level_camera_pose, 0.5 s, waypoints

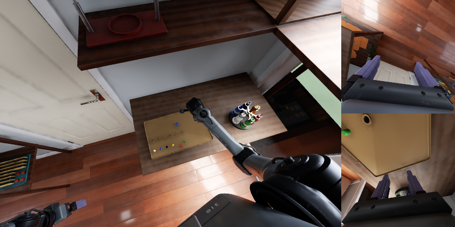R 197 802 333, 34 94 3, -9 0 100, 47. L -447 691 -168, 0 100 0, -85 0 -52, 94. Base. Head -31 66. Camera 943, 0 91 41, 100 0 0
R549701333534594503491500600047 L388673208500600500415500448094 B500500500 E500500

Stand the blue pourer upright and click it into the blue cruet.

R522711332553584506488500599048 E501500
